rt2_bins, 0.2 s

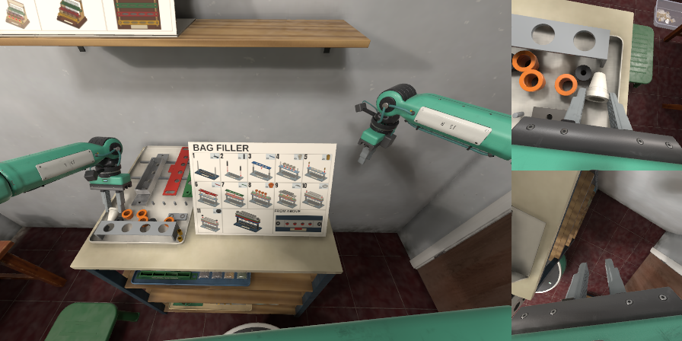R 616 -418 158, 1 0 -100, 53 -85 0, 27. L 571 444 29, -52 7 -85, 14 99 0, 34. Base. Camera 136 -7 628, 69 -6 -72, -8 -100 0

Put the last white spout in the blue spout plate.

0 128 128 128 128 128 128 192 128 128 136 128 128 128 255 128 128 128
